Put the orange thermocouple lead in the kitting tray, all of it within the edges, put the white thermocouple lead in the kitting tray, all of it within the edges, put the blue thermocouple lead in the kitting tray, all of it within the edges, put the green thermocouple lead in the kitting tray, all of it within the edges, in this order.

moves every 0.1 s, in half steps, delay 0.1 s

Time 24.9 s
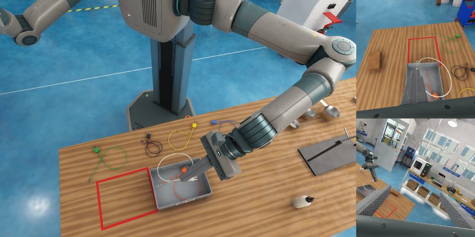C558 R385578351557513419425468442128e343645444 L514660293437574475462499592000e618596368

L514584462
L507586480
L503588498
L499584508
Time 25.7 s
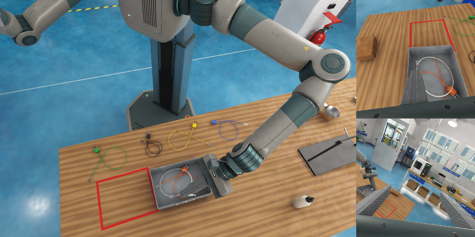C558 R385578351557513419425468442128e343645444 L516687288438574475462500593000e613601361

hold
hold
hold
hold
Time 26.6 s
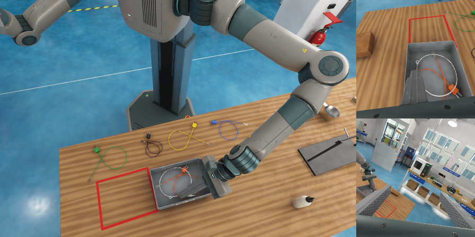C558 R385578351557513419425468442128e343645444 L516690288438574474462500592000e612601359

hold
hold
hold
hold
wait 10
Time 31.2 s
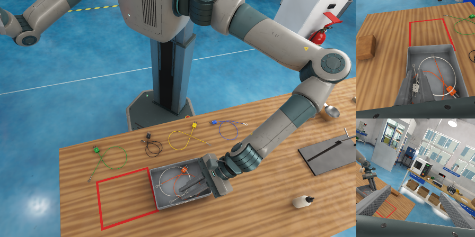C558 R385578351558513419425468442128e343645444 L516685288438574474462500592014e613600361

L550436590500498500500
L561466612502496499500
L566486621502496499500
L568496624502494499500e558482617
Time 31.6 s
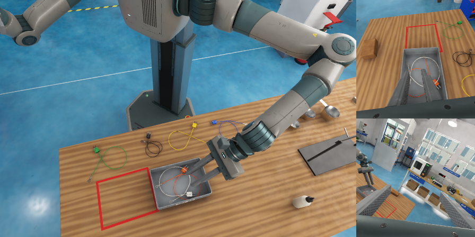C558 R385578351558513419425468442128e343645444 L523673300438574473461500592030e623596375

L568500624502494499500
L569500626502492499500
L569502626502492499500
L569502626502490499500e532470639
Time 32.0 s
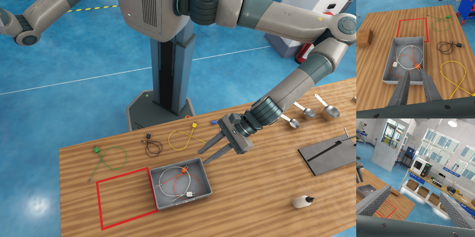C558 R385578351558513419425468442128e344645444 L535673320440575471457500590030e632593395

L568502624502490499500e524470642
L570502623502488499500e517472652
L570502623502488499500
L569508621502486499500
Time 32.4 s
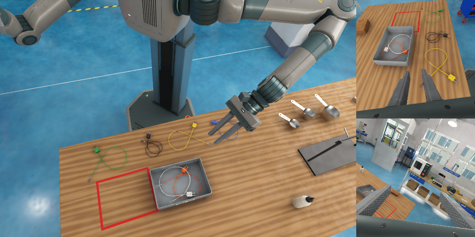C558 R385578351558513419425468442128e344645444 L546674339443575468452500588030e636587419

L566514618502486499500e489468648
L556530605502486499500e487478625
L541550592502486499500e487498592
L522564569502488499500e493516550
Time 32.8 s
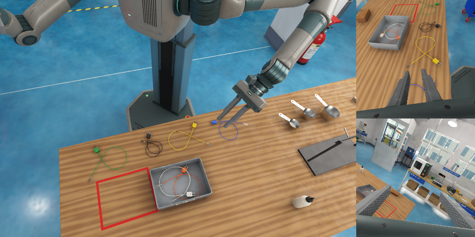C558 R385578351558513419425468442128e343645444 L557676358446576464445500583030e635582443

L504568545502490499500e500536523
L494554525e502546509
L494532512e502532503
L496512505e502516499
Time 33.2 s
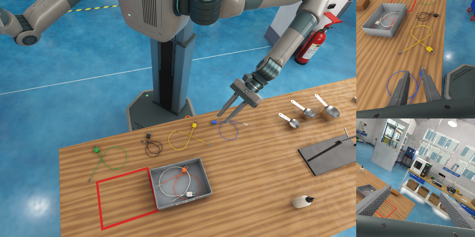C558 R385578351558513419425469442128e343645444 L559687367448576461440500580030e634587450

Le500506497
L500500503
hold
L500500503
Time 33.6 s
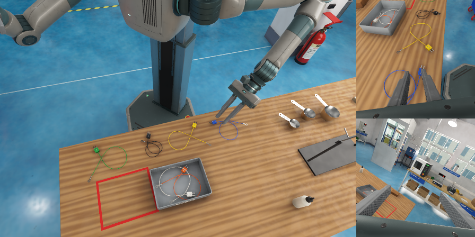C558 R385578351558513419425468442128e344645444 L559689367449577461439500580030e634589450

L500510503
L501522504
L502528503
L501528502500498500500
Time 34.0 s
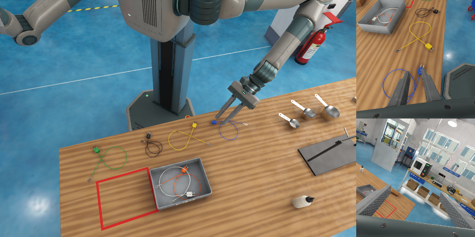C558 R385578351557513419425468442128e344645444 L559691368449577461440500580030e634590450

L501522502
L500516503
L501510504
L500506503
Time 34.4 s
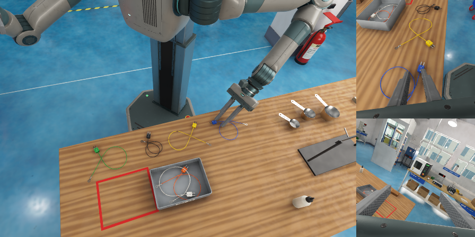C558 R385578351557513419425468442128e343645444 L559694368449576460439500579030e634594450

hold
L500506503502500499470
hold
hold
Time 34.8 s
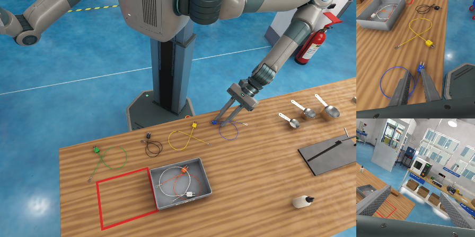C558 R385578351557513419425468442128e344645444 L559694368449576460439500579013e634594450

hold
hold
hold
hold
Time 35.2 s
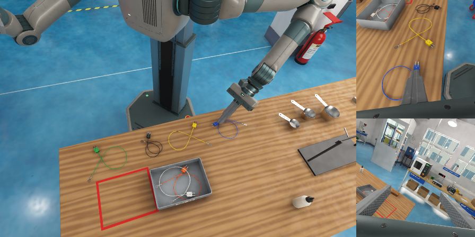C558 R385578351557513419425468442128e344645444 L559694368449577461439500579000e634594451

L504478495
L512450489
L514412475
L515388466
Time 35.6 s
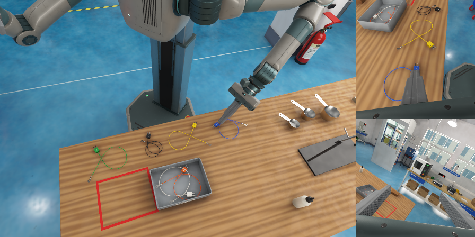C558 R385578351557513419425469442128e343645444 L560690366449577461439500579000e634591450

L512376456498500501500e490420500
L510374450e489444508
L498376441
L484382435
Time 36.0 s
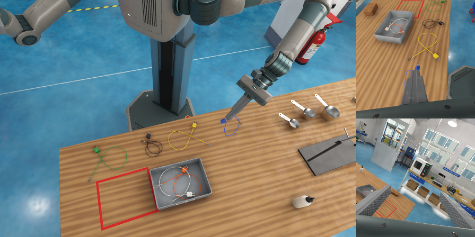C558 R385578351557513419425468442128e344645444 L562671359450577461439500579000e633577449

L458402421497500502500
L437428410
L416456401e509490356
L403476398498500504500
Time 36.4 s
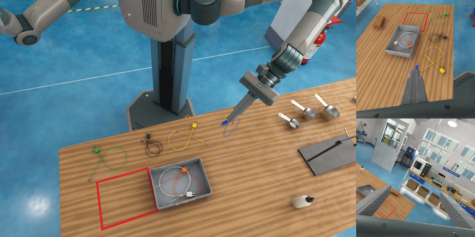C558 R385578351557513419425468442128e344645444 L556657346449577461439500579000e633571440

L396488398
L394492399
L394494399497498502500
L394494399
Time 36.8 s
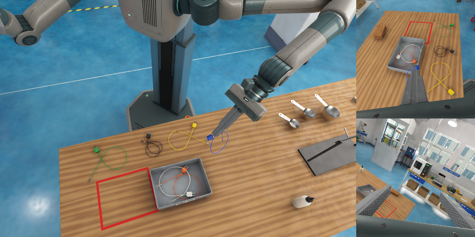C558 R385578351557513419425468442128e344645444 L540655330448576461439499579000e634574414

L394496399497498502500
L396496398
L397496400497498502500
L402496403
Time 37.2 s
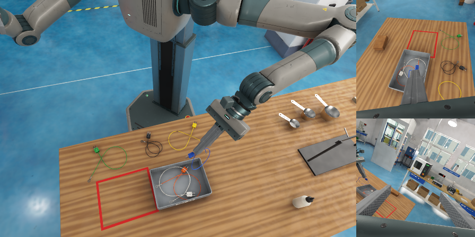C558 R385578351557513419425468442128e343645444 L523655313447575460439499579000e629584389

L416496418
L434496435
L460496460
hold
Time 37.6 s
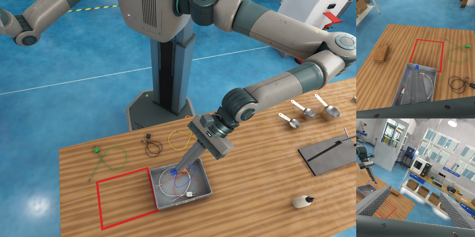C558 R385578351557513419425469442128e343645444 L510655299447575460438499579000e620594370

hold
hold
L500498503498500501500
hold
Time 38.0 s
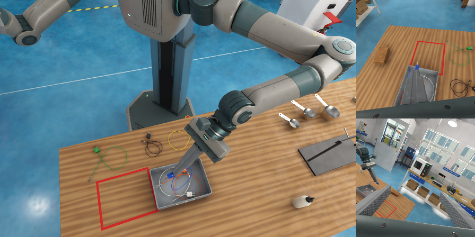C558 R385578351557513419425468442128e343645444 L509655298447574459438499579000e618595367

hold
hold
L498496504
hold
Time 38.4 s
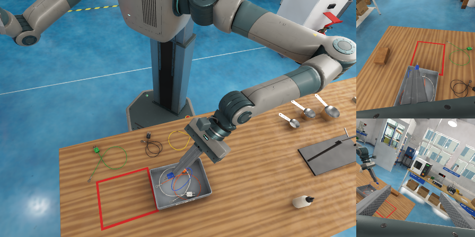C558 R385578351557513419425468442128e343645444 L508655298447574459438499579000e618595367

hold
hold
L500498503
hold
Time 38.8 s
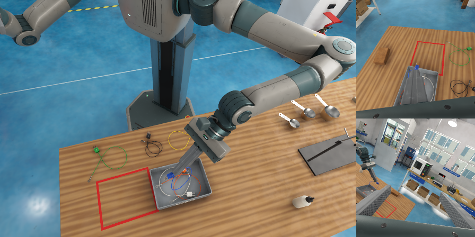C558 R385578351557513419425468442128e343645444 L508655298447574459438499579000e618595367

hold
hold
hold
hold
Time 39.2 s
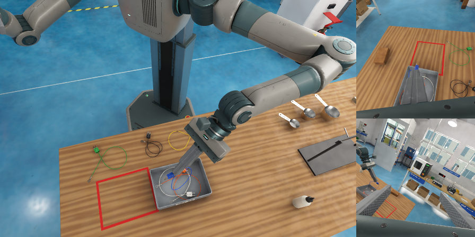C558 R385578351558513419425468442128e343645444 L508655298447574459438499579000e618595367

hold
hold
hold
hold
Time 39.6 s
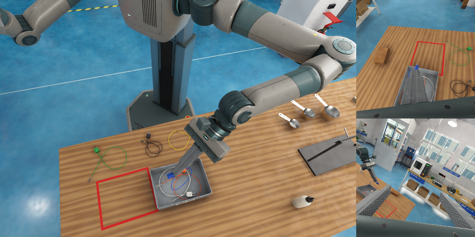C558 R385578351557513419425468442128e343645444 L508655298447574459438499579000e618595367

hold
hold
hold
hold
